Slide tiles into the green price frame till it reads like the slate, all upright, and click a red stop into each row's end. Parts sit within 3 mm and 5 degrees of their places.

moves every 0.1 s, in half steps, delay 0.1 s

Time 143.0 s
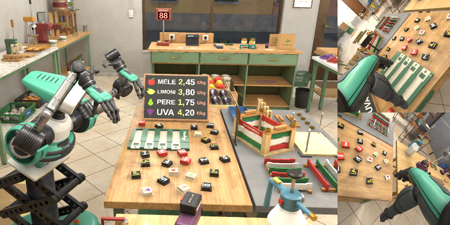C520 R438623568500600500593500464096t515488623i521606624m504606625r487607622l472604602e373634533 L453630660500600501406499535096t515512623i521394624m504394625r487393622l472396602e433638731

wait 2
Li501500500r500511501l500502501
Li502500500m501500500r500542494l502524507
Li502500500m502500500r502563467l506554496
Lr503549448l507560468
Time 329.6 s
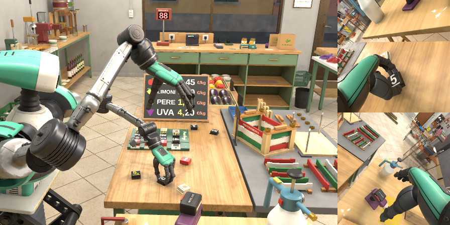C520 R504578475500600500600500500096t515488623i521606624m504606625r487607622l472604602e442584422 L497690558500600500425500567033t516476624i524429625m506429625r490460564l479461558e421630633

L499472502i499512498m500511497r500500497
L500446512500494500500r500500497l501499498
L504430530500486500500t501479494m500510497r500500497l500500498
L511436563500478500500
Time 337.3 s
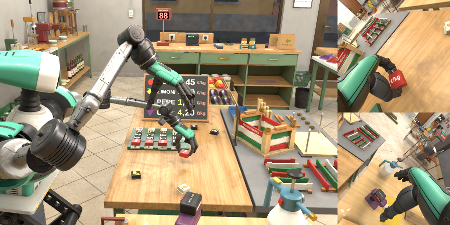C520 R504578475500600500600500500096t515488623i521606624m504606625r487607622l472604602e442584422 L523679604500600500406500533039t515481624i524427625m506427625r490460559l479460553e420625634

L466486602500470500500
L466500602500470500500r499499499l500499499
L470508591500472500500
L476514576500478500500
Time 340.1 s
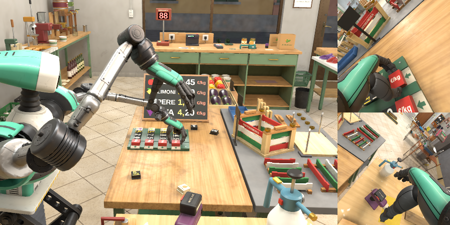C520 R504578475500600500600500500096t515488623i521606624m504606625r487607622l472604602e442584422 L513687644501600501400501500039t515481624i524427626m506427625r490457556l478459551e405622641

L500510500t502486498
L498510499i499508498
hold
hold
Lt502483497i499508499
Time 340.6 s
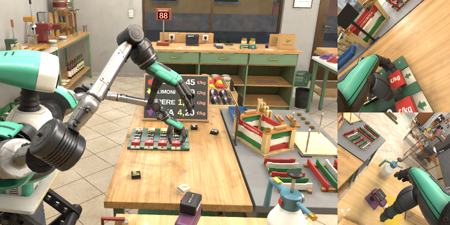C520 R504578475500600500600500500096t515488623i521606624m504606625r487607622l472604602e442584422 L513687644500600499400500500039t515481624i524427625m506427625r490457556l478459551e407622640

Lt502481496i499509498m500509497
L498502499
L500498500
L500494500i499510498m500510497
L498492499t502480496
L498492499i499511498
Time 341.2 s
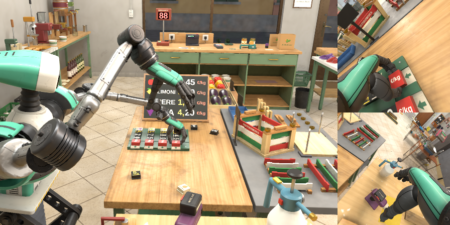C520 R504578475500600500600500500096t515488623i521606624m504606625r487607622l472604602e442584422 L513687644499600499400499500039t515481624i524427625m506427625r490457556l478459551e407622640

hold
Li499510498
Lt502482496
Lt502487498i499507499m500507499
Lt500495500i500502500m500502500
L498496499t500501500i500499500m500499500
Lt500501500i500499500
Lt500501499i500498499m500498499
Lt500502500i500498500
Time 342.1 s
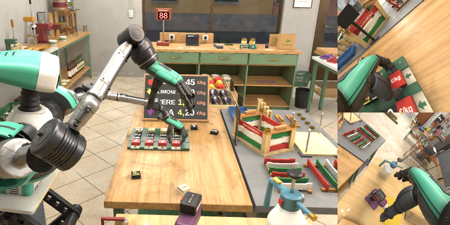C520 R504578475500600500600500500096t515488623i521606624m504606625r487607622l472604602e442584422 L513687644499600499400499500043t515483625i524425626m506425626r490457556l478459551e407622640

L500500500t500504500i500495500m500495500r500501501l500501501
Lr500501502l501502503
Lt500502500r500502506l500502505
Lr500501504
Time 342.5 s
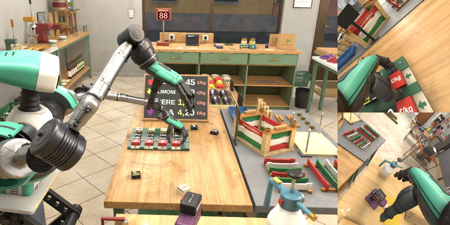C520 R504578475500600500600500500096t515488623i521606624m504606625r487607622l472604602e442584422 L513687644499600499400499500051t515486624i524421625m506420625r490458558l479460553e407622640

L498488499r500503504l500500502
L498472499r500502503l501500502
L494448494r500501503
L485426485t500502500i500497500m500497500
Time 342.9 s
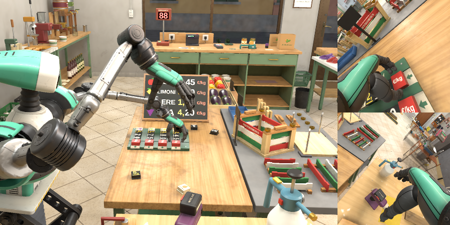C520 R504578475500600500600500500096t515488623i521606624m504606625r487607622l472604602e442584422 L513683644499600500400499500052t515487624i524420625m506420625r490461563l479461557e406621640

L470410472t500508500i500492500m500492500r500499502l500500502
L456408460499502502500t500511500i500489500m500489500
L454418456
L460430461l500500501
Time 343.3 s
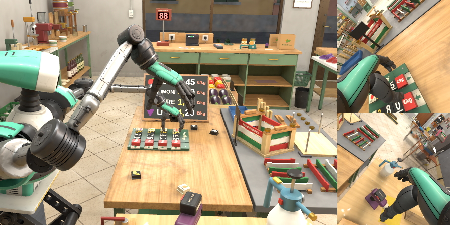C520 R504578475500600500600500500096t515488623i521606624m504606625r487607622l472604602e442584422 L506664637499600500400499501070t515495624i524411625m506411625r490460565l479461559e399616642

L472452473
L482472483
L491488491
hold
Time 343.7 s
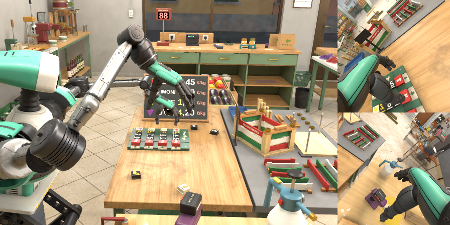C520 R504578475500600500600500500096t515488623i521606624m504606625r487607622l472604602e442584422 L500655632499600500400499501075t515498624i524409625m506408625r490460566l478461560e393614643

hold
hold
hold
hold
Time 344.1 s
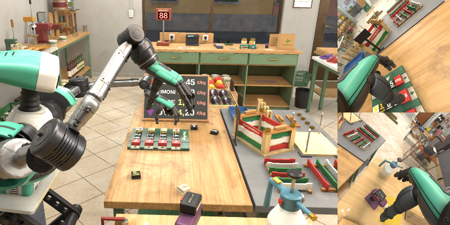C520 R504578475500600500600500500096t515488623i521606624m504606625r487607622l472604602e442584422 L500655632499600499400499501075t515498624i524409625m506408625r490460566l478461560e393614643

hold
hold
hold
hold
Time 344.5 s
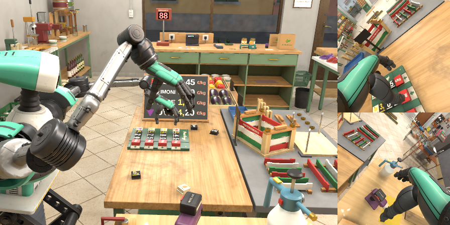C520 R504578475500600500600500500096t515488623i521606624m504606625r487607622l472604602e442584422 L500655632499600499400499501075t515498624i524409625m506408625r490460566l478461560e393614643

done
